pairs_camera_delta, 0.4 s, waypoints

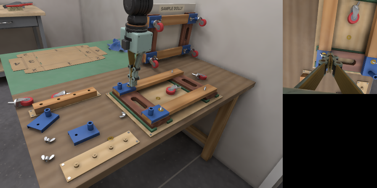R -38 -59 837, -8 83 55, 61 47 -63, 0. Base. Camera 1297, 7 -84 -54

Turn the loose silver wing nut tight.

position x=-41 y=-4 z=+0 rotation rx=-0.5 ry=+0.0 rz=-0.3 | base forward=+0 left=+0 turn_left=+0.0
